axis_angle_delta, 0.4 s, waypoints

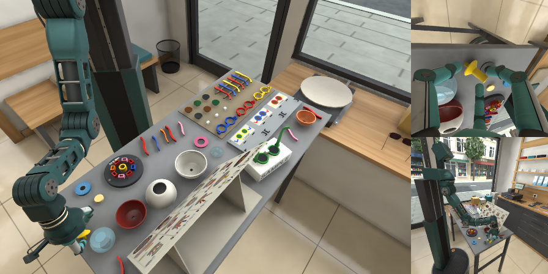R 503 -17 46, -32 -12 -94, -88 -32 34, 47, tips 0 -46 152, 21 12 152, -22 13 152. Base. Camera 798 328 759, -65 6 -75, 8 100 1

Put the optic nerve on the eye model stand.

position: 0.0 0.0 -0.7; rotation: 0.26 -0.96 -0.12 0.1; thumb: 0.0 0.0 0.0; index: -0.1 0.0 0.0; middle: 0.0 0.0 0.0
